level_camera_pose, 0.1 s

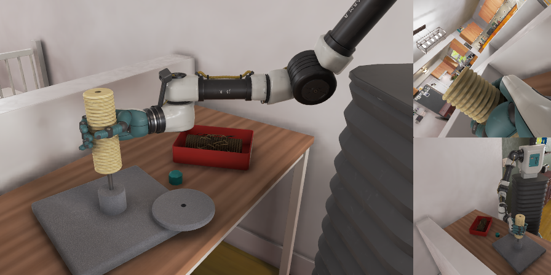R -230 296 620, -36 0 -93, -93 -1 36, 13, tips 17 23 122, 22 56 122, 5 46 121, -12 51 118, -28 78 110. Base. Camera 536, 1 44 90, 100 -1 0
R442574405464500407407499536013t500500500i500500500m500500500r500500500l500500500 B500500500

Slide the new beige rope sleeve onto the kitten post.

R442581405464500407407499536000t504534489i498485495m500497499r501496498l500501500
